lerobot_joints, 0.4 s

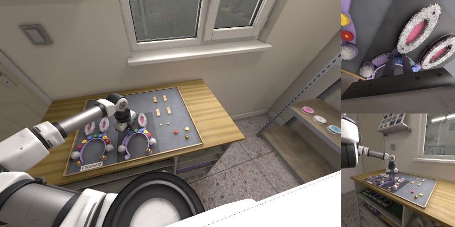R joints -72 99 101 120 88 76 85, 651 96 27, 0 0 -100, 75 -66 0, 20. Torso joints 607. Base. Camera 246 -20 596, 63 -17 -76, -26 -96 0
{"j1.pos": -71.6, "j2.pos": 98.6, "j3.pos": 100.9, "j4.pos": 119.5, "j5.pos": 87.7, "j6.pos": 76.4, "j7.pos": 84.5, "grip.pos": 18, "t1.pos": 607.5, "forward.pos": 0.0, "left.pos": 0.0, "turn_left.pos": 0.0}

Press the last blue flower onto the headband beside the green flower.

{"j1.pos": -71.5, "j2.pos": 98.7, "j3.pos": 100.7, "j4.pos": 119.6, "j5.pos": 87.5, "j6.pos": 76.5, "j7.pos": 84.4, "grip.pos": 27, "t1.pos": 608.0, "forward.pos": 0.0, "left.pos": 0.0, "turn_left.pos": 0.0}
